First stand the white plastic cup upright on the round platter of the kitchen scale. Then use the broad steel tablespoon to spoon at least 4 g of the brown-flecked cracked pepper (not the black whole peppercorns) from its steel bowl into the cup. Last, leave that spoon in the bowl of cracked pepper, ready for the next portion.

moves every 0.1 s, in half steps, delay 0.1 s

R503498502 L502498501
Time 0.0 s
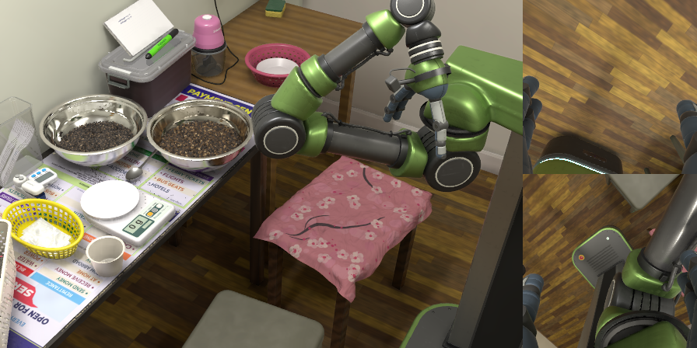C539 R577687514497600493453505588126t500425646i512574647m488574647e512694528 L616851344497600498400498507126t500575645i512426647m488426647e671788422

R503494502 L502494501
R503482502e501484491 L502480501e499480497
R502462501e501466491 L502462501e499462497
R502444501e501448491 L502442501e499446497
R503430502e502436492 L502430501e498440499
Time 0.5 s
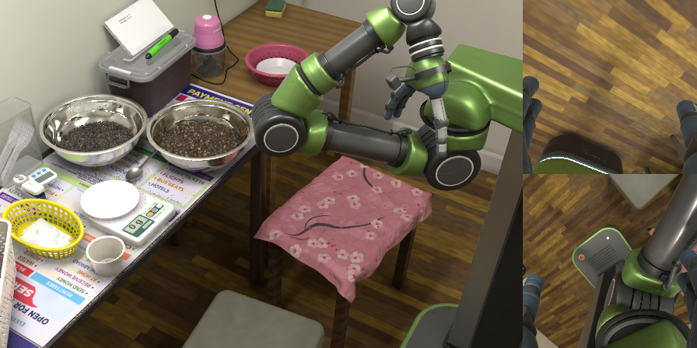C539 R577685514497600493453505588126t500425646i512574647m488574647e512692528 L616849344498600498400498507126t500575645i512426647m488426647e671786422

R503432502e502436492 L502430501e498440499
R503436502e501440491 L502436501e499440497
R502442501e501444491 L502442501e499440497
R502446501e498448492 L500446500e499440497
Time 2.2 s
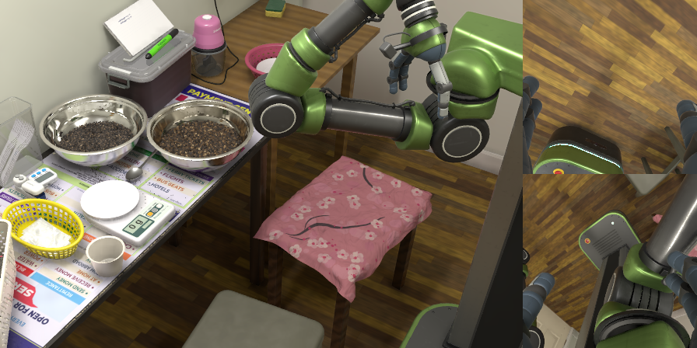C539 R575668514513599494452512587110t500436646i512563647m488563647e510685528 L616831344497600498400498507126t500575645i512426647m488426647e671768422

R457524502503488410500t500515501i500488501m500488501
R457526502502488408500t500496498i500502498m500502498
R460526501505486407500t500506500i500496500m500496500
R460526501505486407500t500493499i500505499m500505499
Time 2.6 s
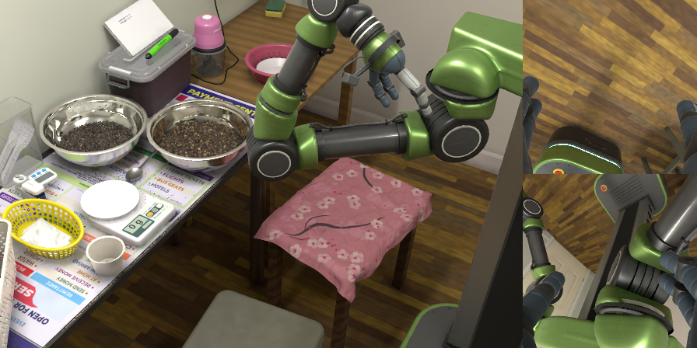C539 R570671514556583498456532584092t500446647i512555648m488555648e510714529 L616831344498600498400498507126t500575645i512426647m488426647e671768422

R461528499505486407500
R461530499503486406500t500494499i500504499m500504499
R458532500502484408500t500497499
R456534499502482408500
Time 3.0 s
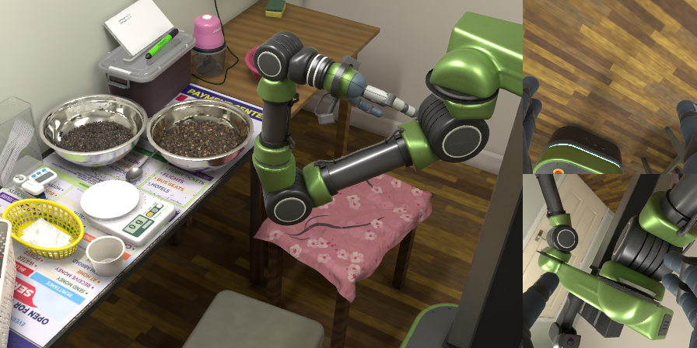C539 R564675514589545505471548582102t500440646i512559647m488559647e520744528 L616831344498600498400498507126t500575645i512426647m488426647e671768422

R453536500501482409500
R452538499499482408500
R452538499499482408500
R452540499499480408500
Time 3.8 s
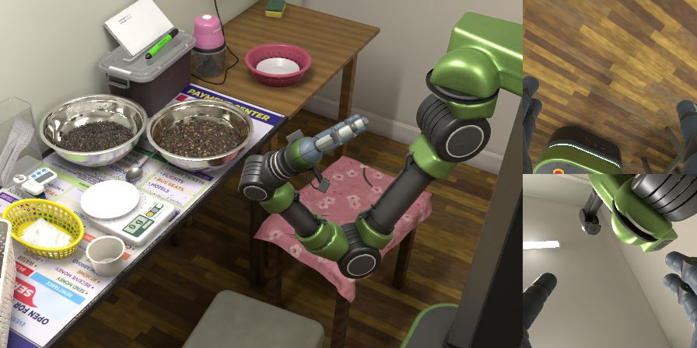C539 R547685514579445526513557581104t500439645i512560647m488560647e569786529 L616831344498600498400498507126t500575645i512426647m488426647e671768422

R439546500498474407500
R434548500497474409500
R429550501497472409500
R425552501497472409500
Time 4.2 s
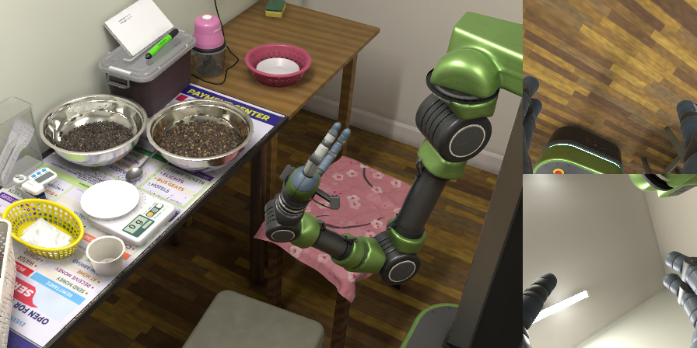C539 R537691514545417534527549583104t500439645i512560647m488560647e586792532 L616831344497600498400498507126t500575645i512426647m488426647e671768422

R419554502497472409500
R413556501496472411500
R406560501494472410500
R398562502494472410500
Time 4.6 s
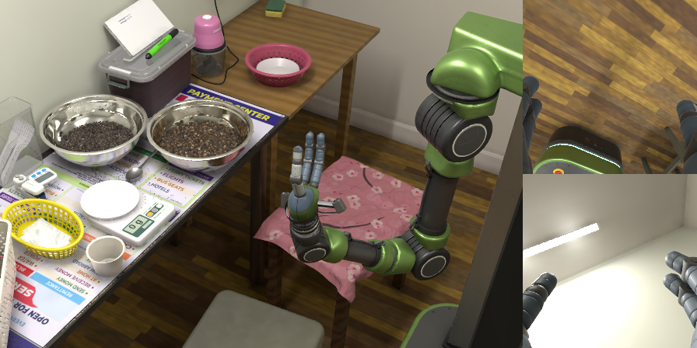C539 R524699514496408538535535587104t500439645i512560647m488560647e604793538 L616831344497600498400498507126t500575645i512426647m488426647e671768422

R389566503492472409500
R383568504489472409500
R387566504487476417500
R393562503489478426500
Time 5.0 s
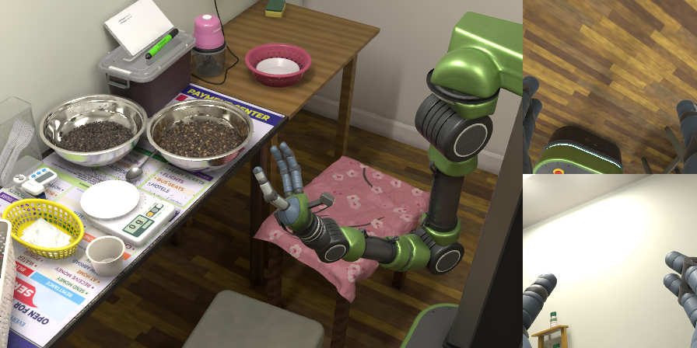C539 R506709514448423537535521591104t500439645i512560647m488560647e612793542 L616831344497600498400498507126t500575645i512426647m488426647e671768422

R395558504489478430500
R382562506488478427500
R366570505487474422500
R354578505488474416500
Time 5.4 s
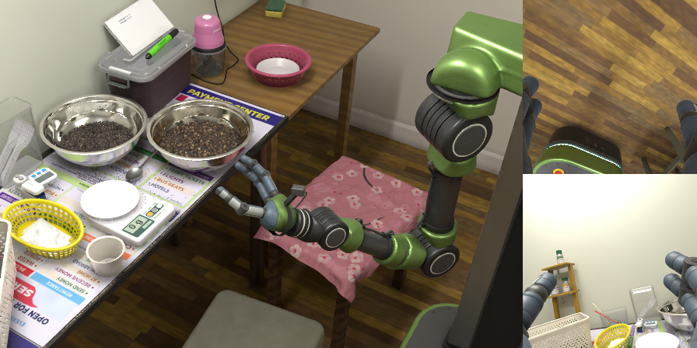C539 R487719514419452533531514594104t500439645i512560647m488560647e607793539 L616831344497600498400498507126t500575645i512426647m488426647e671768422

R347582505490472412500
R346580507494470410500
R348578508497468409500
R357572509498468410500
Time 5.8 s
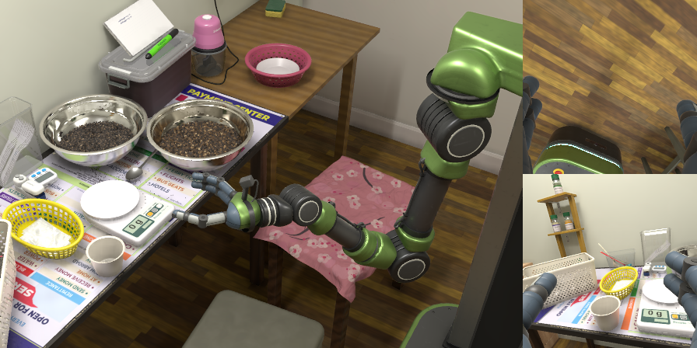C539 R460735514402501520520506598104t500439645i512560647m488560647e579790533 L616831344497600498400498507126t500575645i512426647m488426647e671768422

R364566509501468409500
R376558507501468409500
R388552507503468410500
R405542506503470418500
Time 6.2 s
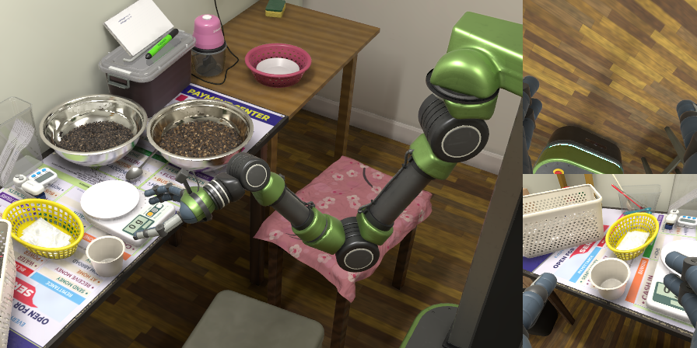C539 R441746514409541505506500600104t500439645i512560647m488560647e556781534 L616831344497600498400498507126t500575645i512426647m488426647e671768422

R421534506502474427500
R443524505502480443500
R461516502502486459500
R480508502
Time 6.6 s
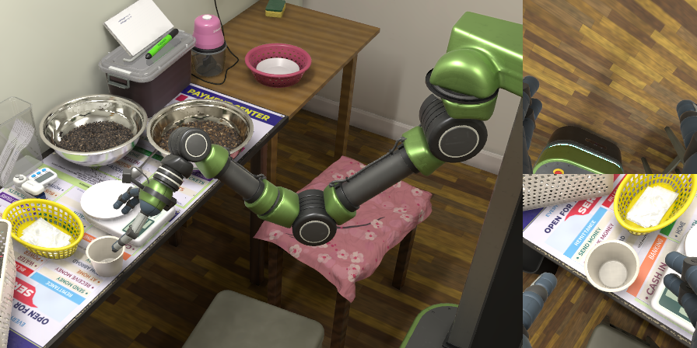C539 R427753515433574494491499600104t500439645i512560647m488560647e533762537 L615831344498600498400498507126t500575645i512426647m488426647e671768422

hold
hold
hold
hold
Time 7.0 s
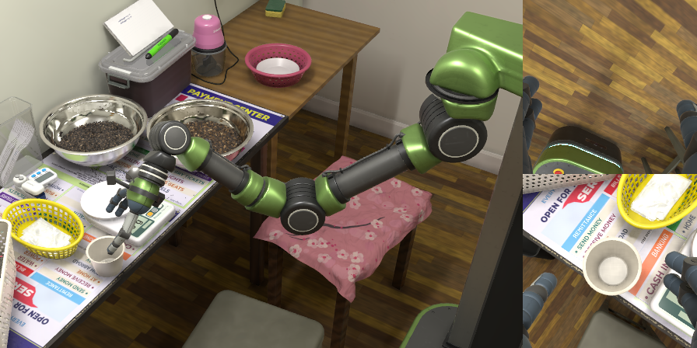C539 R424755515441580493488500599104t500439645i512560647m488560647e528756537 L616831344498600498400498507126t500575645i512426647m488426647e671768422

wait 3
R503496502
hold
hold
R503496499
hold
hold
R502500501t500501500i500499500m500499500
R497514501t500503500i500498500m500498500
R488534500t500508501i500494501m500494501
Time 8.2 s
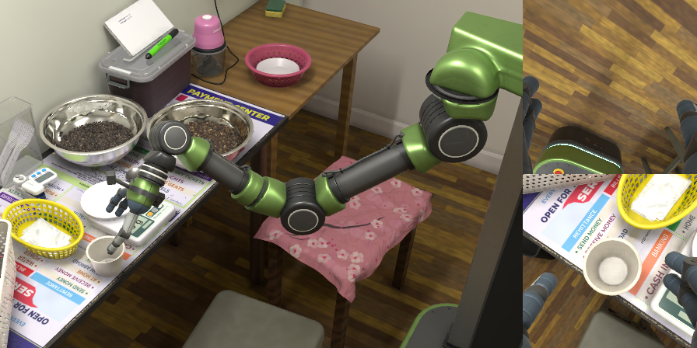C539 R424755515441580493488500599102t500440645i512559647m488559647e528756537 L616831344498600498400498507126t500575645i512426647m488426647e671768422

R480560498499498497500t500503501i500497501m500497501
R476576497t500499500i500501500m500501500
R476580497i500502499m500502499
R482572499500500500500
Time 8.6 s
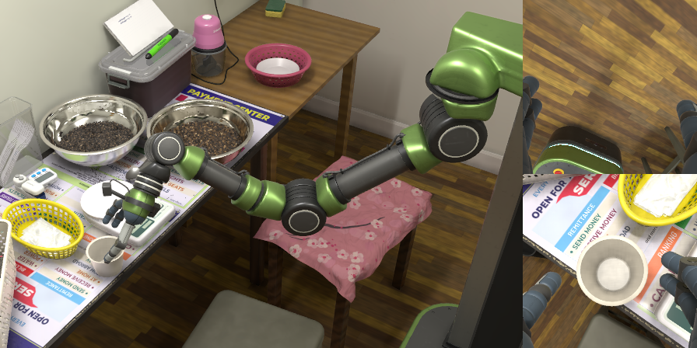C539 R421764515442581492487500599098t500443646i512557647m488557647e528757537 L616831344498600498400498507126t500575645i512426647m488426647e671768422

R487562499
R491550499
R496534500
hold
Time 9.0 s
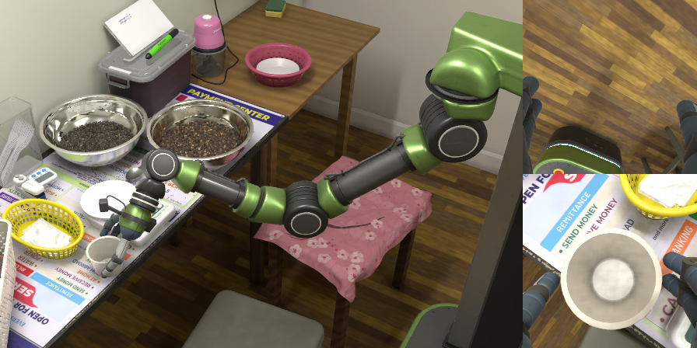C539 R419775514442581492487500599100t500441646i512558646m488558646e530759537 L616831344498600498400498507126t500575645i512426647m488426647e671768422

hold
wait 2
Rt500504500i500495500m500495500
Ri500494500m500494500
Rt500504500i500494501m500494501
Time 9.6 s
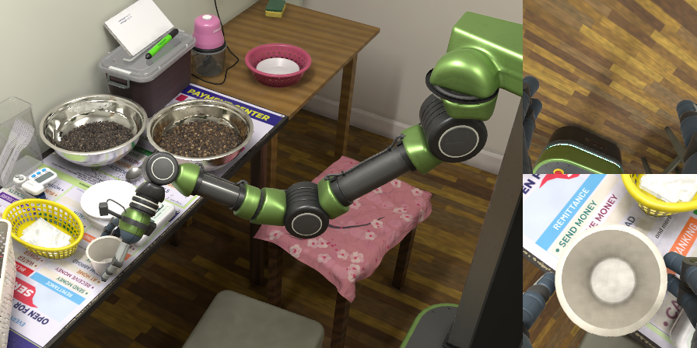C539 R418776514442581492487500599095t500443646i512556646m488556646e530759537 L616831344498600498400498507126t500575645i512426647m488426647e671768422

Rt500505500i500494501m500494501
Ri500494500m500494500
Rt500505500
Rt500505500i500496500m500496500
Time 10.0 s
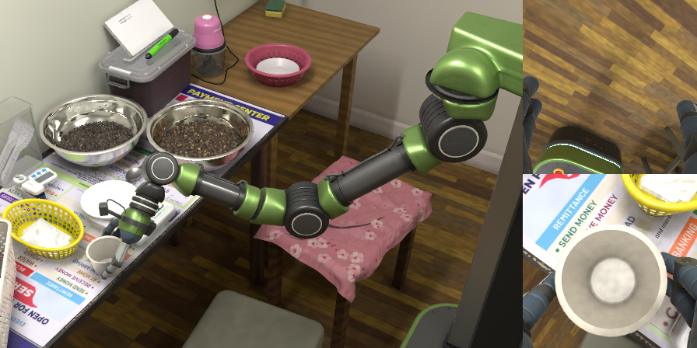C539 R418776514442581492487500599084t500448646i512549647m488549647e530759537 L616831344498600498400498507126t500575645i512426647m488426647e671768422

Rt500505500i500495500m500495500
Rt500505500i500495500m500495500
Rt500505500i500495500m500495500
Rt500505500i500495500m500495500
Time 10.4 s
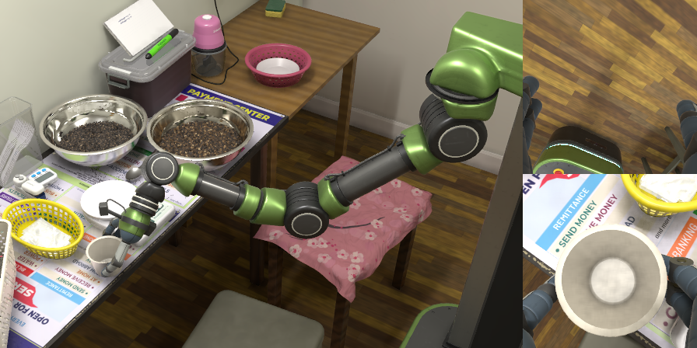C539 R418776514442581492487500599073t500454646i512544647m488544647e530759537 L616831344498600498400498507126t500575645i512426647m488426647e671768422

Rt500505500i500495500m500495500
Rt500499500i500501500m500495500
Rt500503500i500498500m500498500
Rt500505500i500497500
hold
R502494501m500498500
R503478502m500497500
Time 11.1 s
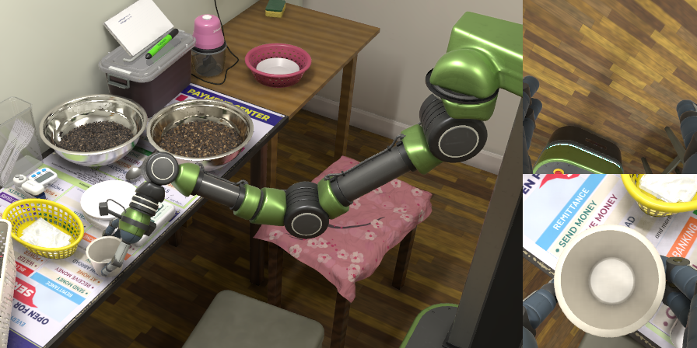C539 R418776514442581492487500599067t500457646i512542647m488541647e530759537 L616831344498600498400498507126t500575645i512426647m488426647e671768422

R504458505
R507432511
R506412520500502500500
R505406543500508500500
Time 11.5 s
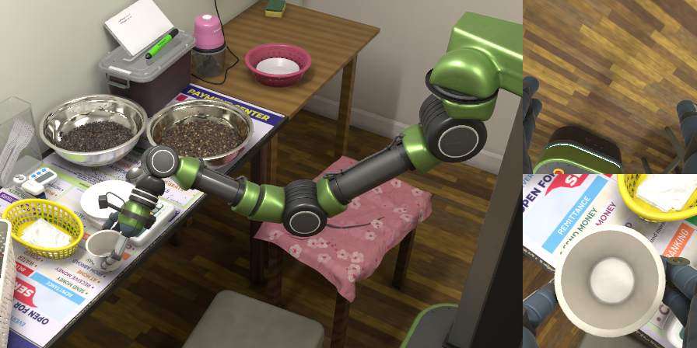C539 R419770515442581492487500599067t500457646i512542647m488540647e529758537 L616831344498600498400498507126t500575645i512426647m488426647e671768422

R499414567500514500500
R494438595500522500500
R487462614500528500500
R484482626500532500500
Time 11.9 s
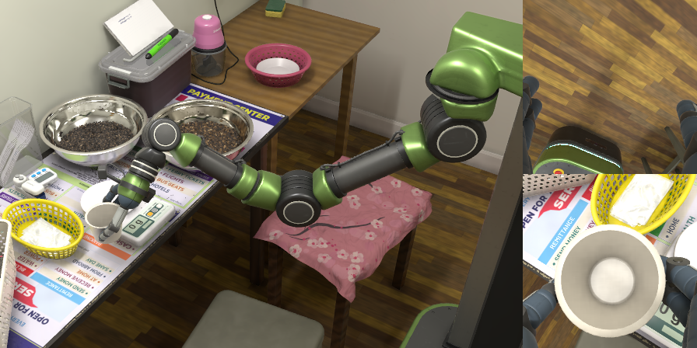C539 R418758526442581497495500600067t500457646i512542647m488540647e526754541 L616831344498600498400498507126t500575645i512426647m488426647e671768422

R481492631500534500500
R481498631500534500500
R483504628500530500500
R486516611502524501500
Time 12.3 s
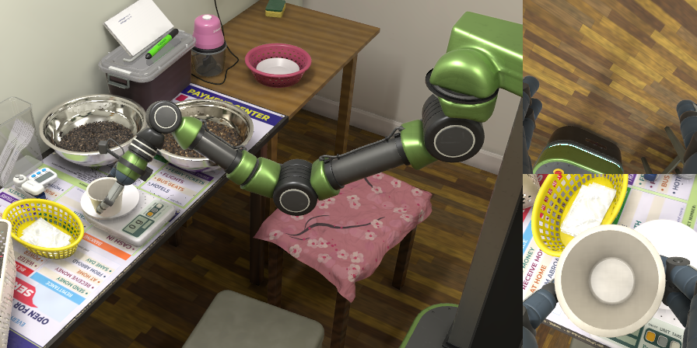C539 R414757548443581508514500599067t500457646i512542647m488540647e525751550 L616831344498600498400498507126t500575645i512426647m488426647e671768422

R490528594502518501500
R492538570
R497544552
R499542532
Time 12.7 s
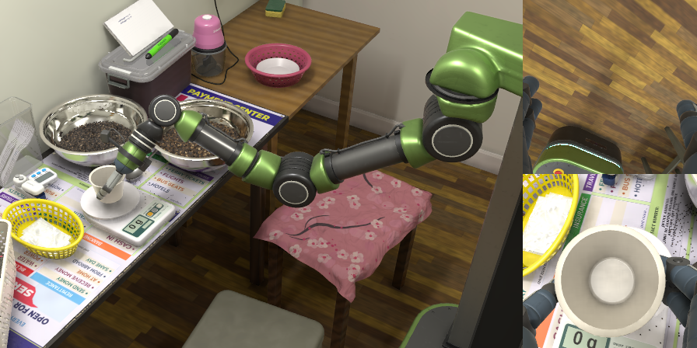C539 R413762561443581513522500598067t500457646i512542647m488540647e526751555 L616831344498600498400498507126t500575645i512426647m488426647e671768422

R500534519
R502520508
R502510504
hold
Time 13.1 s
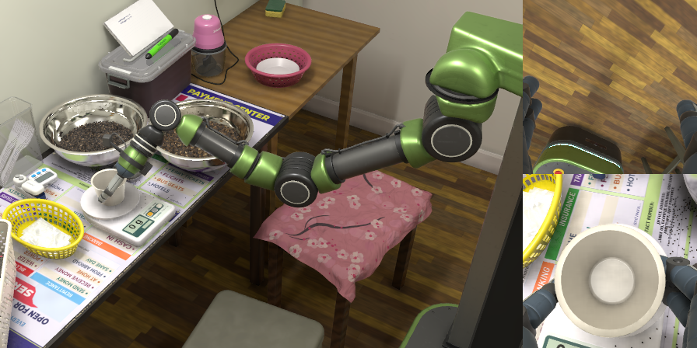C539 R412767564443581513522500598067t500457646i512542647m488540647e527752555 L616831344498600498400498507126t500575645i512426647m488426647e671768422

hold
hold
Rt500502500i500498500m500499500
Rt500493502i500507502m500508502
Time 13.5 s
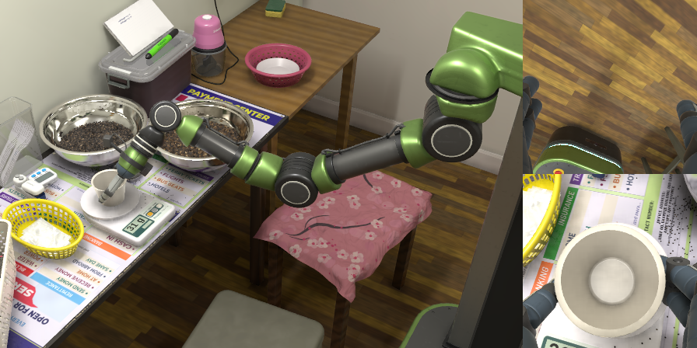C539 R412767564443581513522500597067t500457646i512542647m488540647e527752556 L616831344498600498400498507126t500575645i512426647m488426647e671768422

Rt500480502i500515502m500516502
Rt500472500i500527500m500528500
Rt500479499i500525498m500526498
hold
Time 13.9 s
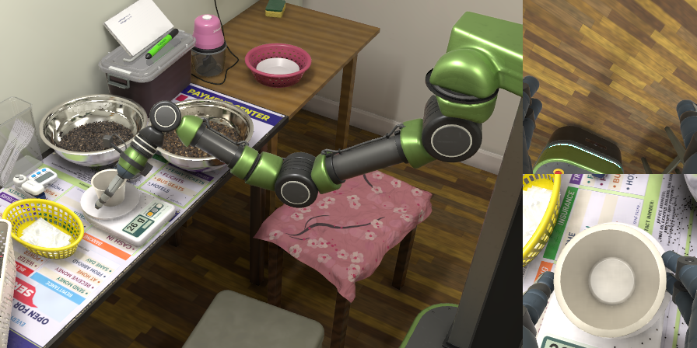C539 R412767564443581513522500597111t500434648i512562649m488562649e527752556 L616831344498600498400498507126t500575645i512426647m488426647e671768422

Rt500494498
hold
Ri500501500
R505488499t500508500i500492500m500492500
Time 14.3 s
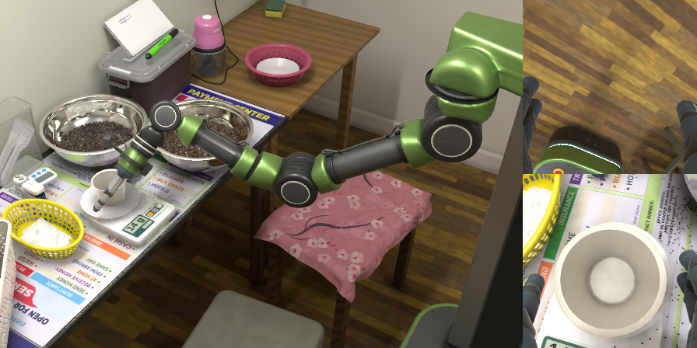C539 R412767564443581513522500597126t500425645i512573647m488573647e527752556 L616831344498600498400498507126t500575645i512426647m488426647e671768422

R513470498t500512500i500488500m500489500
R523444497t500512500i500489500m500489500
R533418496499502502500t500511499i500490499m500490499
R536412503496512500500t500511500i500489500m500490500
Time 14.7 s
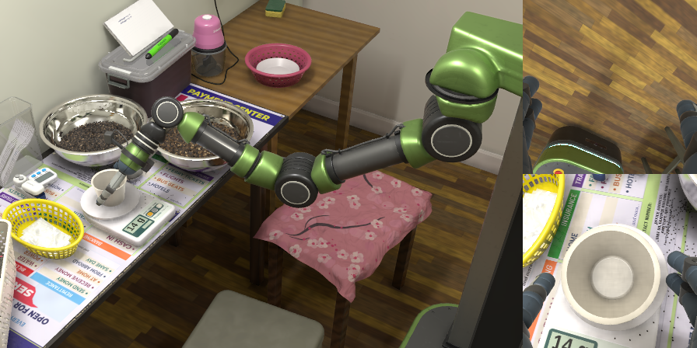C539 R414762563443581513522500598106t500438646i512561647m488561647e527752555 L616831344498600498400498507126t500575645i512426647m488426647e671768422

R532426520491528499500t500512500i500489500m500489500
R526452539488544497500t500512499i500488500m500489500
R516480554486556496500t500512495i500489496m500489498
R511496563485562498500t500512489i500489491m500489493
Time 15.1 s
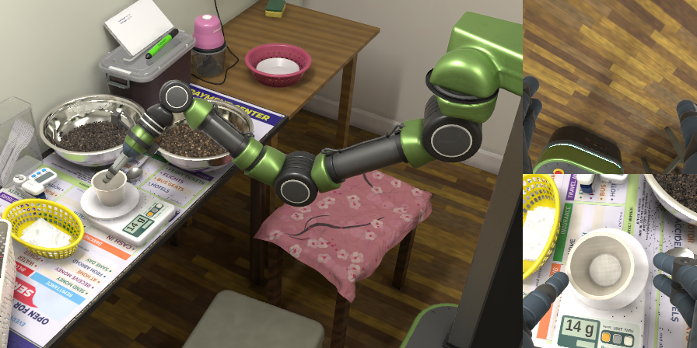C539 R419752567446582518536504593077t500453645i512547647m488548647e527752556 L616831344498600498400498507126t500575645i512426647m488426647e671768422

R507506565485566498500t500510488i500488486m500488487
R507508565483566497500t500504493i500496493m500495493
R506508567483566497500t500503495i500497494m500496493
R506506567483566497500t500502499i500499500m500499500
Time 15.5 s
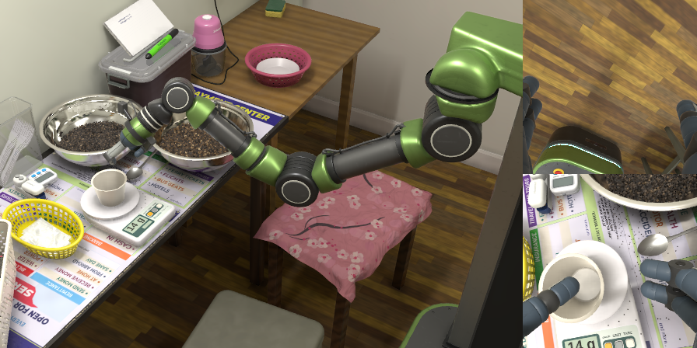C539 R420753578457586529569511571054t500464633i512535635m488535636e527752557 L616831344498600498400498507126t500575645i512426647m488426647e671768422

R506508567485568498500t500505499i500497500m500497500
R506508567485568498500t500501500i500499500m500500499
R506508567485566498500t500502499i500498499m500498499
R505506566485564498500t500502499m500498499
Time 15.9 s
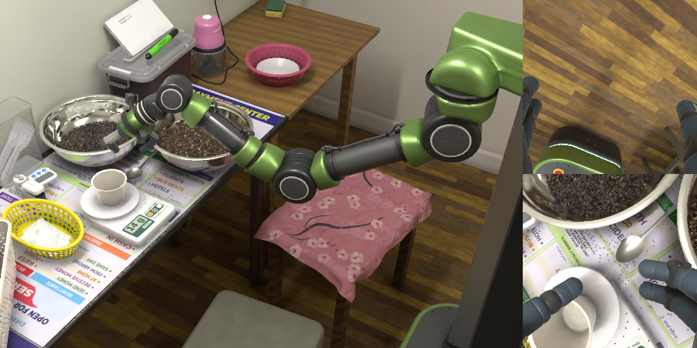C539 R421755589471589534590514541048t500467632i512532634m488533635e526750558 L616831344498600498400498507126t500575645i512426647m488426647e671768422

R506506564485562498500
R506506555488554497500t500498499i500501498m500500497
R505504545489544498500t500499500i500501500m500501500
R503502530494530499500t500497500i500501499m500501498
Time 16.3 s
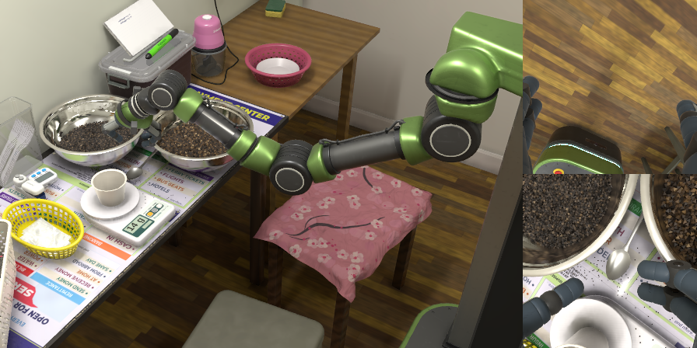C539 R421756597482592534598515513047t500468631i512532633m488532633e524746560 L616831344498600498400498507126t500575645i512426647m488426647e671768422

hold
R503498507
hold
hold
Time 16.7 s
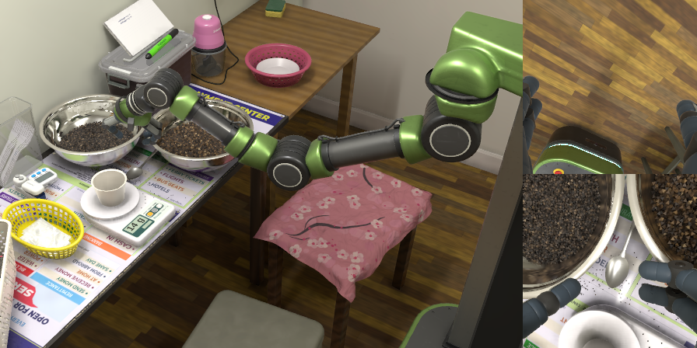C539 R421757600486593534599514503050t500466631i512533632m488533632e523743560 L616831344498600498400498507126t500575645i512426647m488426647e671768422

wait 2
R500512496496500495500
R495528490491502492500
R492544483487502487500
R489554479484502483500
